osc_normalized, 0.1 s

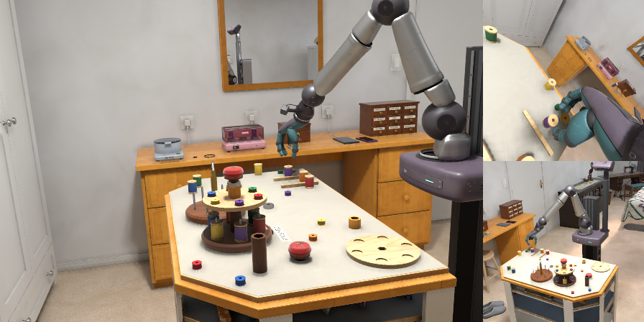R 405 -368 101, 0 0 -100, 40 -91 0, 39, tips 15 20 124, 24 74 126, 6 74 125, -10 40 66, -21 39 60. Base. Camera 854 1082 432, -18 -96 -23, -98 20 -5

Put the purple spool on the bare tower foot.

[0.002, 0.002, -0.007, 0.010, 0.005, -0.015, 0.13, 0.000, 0.000, 0.000, 0.000, 0.000, 0.000, 0.000, 0.000, 0.000, 0.000, 0.000, 0.000, 0.000, 0.000, 0.000, 0.000, 0.000, 0.000]
